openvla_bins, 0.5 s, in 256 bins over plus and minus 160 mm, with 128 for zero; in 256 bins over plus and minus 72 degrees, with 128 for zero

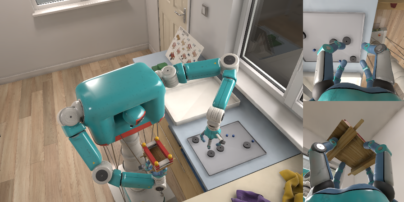R 26 256 1046, -7 -73 -68, 48 57 -67, 93, tips 0 -53 123, 39 0 123, 0 53 123, -41 0 124. L 316 221 1254, 7 73 68, -40 65 -65, 54, tips 0 34 123, 34 0 123, 0 -34 123, -34 0 123. Base. Camera 1203, -6 -73 -68

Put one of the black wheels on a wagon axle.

128 128 128 128 128 128 159 128 128 128 128 128 128 128 128 128 128 128 128 151 168 201 127 115 116 110 128 128 128 128 128 128 128 128 128 128 128 128 128 128 128
